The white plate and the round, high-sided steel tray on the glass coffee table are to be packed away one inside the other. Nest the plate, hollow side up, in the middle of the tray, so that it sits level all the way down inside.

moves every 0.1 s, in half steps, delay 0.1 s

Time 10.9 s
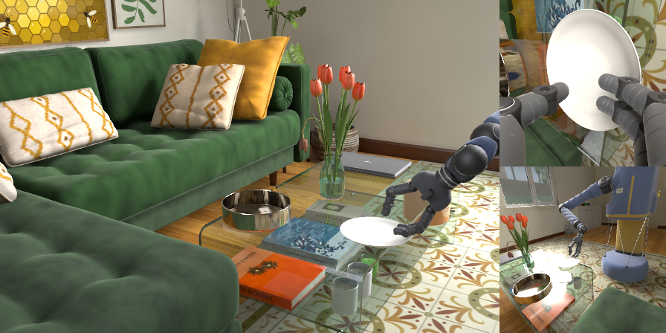C517 R597639573444573538561568459032t500473676i515527678m485527678e732546617

R554498464504500505500t500498501i500501500m500501500
R544504468505500508500
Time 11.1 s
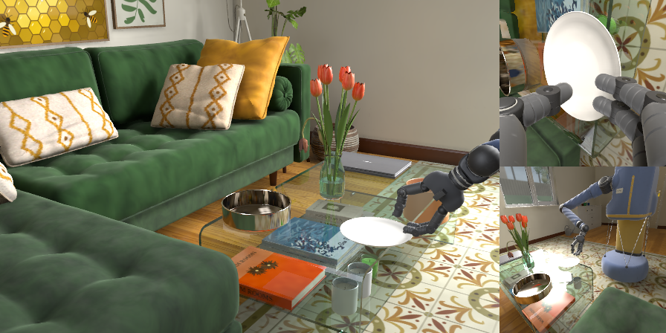C517 R602639569443573538560569460027t500475675i515524677m485525677e737546617

R536508475507500509500e522552471
R529512482508500510500e520562466
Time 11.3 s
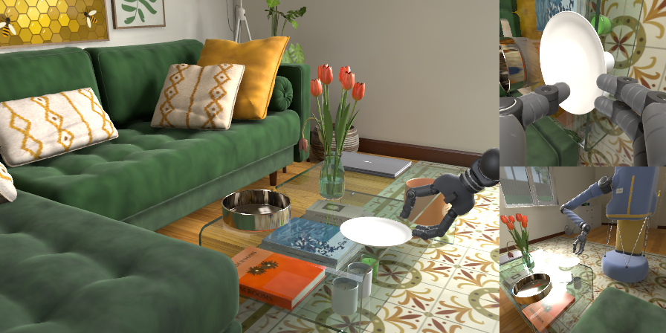C517 R607639566441571539559571460031t500473676i515526678m485526678e739548615

R521510492e514550469
R510504499506502506500e506526485
